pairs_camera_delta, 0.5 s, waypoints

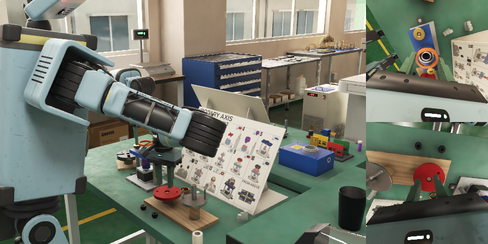R -60 203 1272, 2 96 29, -86 -13 50, 33. L -143 71 1440, 2 96 28, 98 -7 18, 55. Base. Camera 643, -2 -96 -28

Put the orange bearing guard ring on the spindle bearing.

R: position x=+0 y=-1 z=+0 rotation rx=+0.0 ry=+0.0 rz=-0.1 | L: position x=-1 y=+7 z=-2 rotation rx=-0.2 ry=+0.3 rz=+0.1 grip=-10 | base forward=+0 left=+0 turn_left=+0.0
